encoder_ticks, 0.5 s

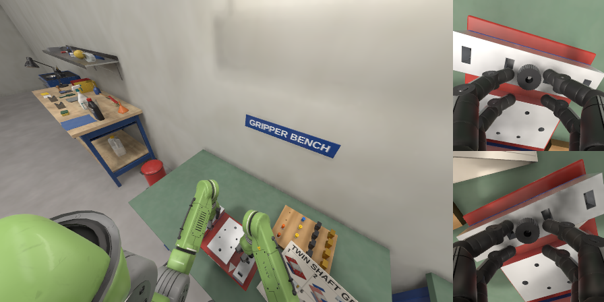R joints -37 -18 41 87 125 141 23, 358 10 140, 0 0 -100, -75 66 0, 34, tips 19 -25 146, 18 25 147, -18 25 146, -18 -25 146. L joints 3 -26 57 74 131 133 -56, 427 218 141, 0 0 -100, 100 -7 0, 34, tips 18 25 147, 18 -25 147, -18 -25 146, -18 25 146. Torso joints 838. Base. Camera 112 29 895, 72 25 -64, 33 -94 0
1630,1842,2515,3033,3471,3656,2308,34,19,-25,146,18,25,147,-18,25,146,-18,-25,146,2086,1747,2699,2894,3539,3560,1405,34,18,25,147,18,-25,147,-18,-25,146,-18,25,146,838,0,0,2048

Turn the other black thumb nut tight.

1605,1764,2618,2990,3504,3611,1629,34,18,-26,146,18,25,147,-18,26,146,-18,-25,146,2101,1843,2588,2937,3502,3613,2093,34,18,25,147,18,-26,147,-18,-25,146,-18,25,146,837,0,0,2048
